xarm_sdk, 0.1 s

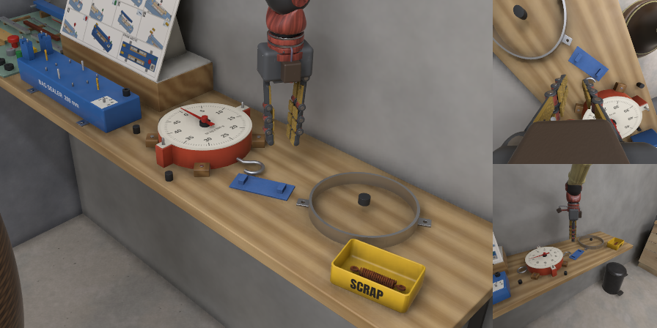R 666 -288 103, -1 1 -100, -76 64 1, 32. Camera -236 -845 723, 68 48 -55, 58 -82 0
arm.set_servo_cartesian([665.9, -288.4, 103.3, 179.6, 0.0, -130.1])
arm.set_gripper_position(208)

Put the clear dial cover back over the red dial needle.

arm.set_servo_cartesian([662.4, -342.2, 102.1, 179.5, 0.0, -140.1])
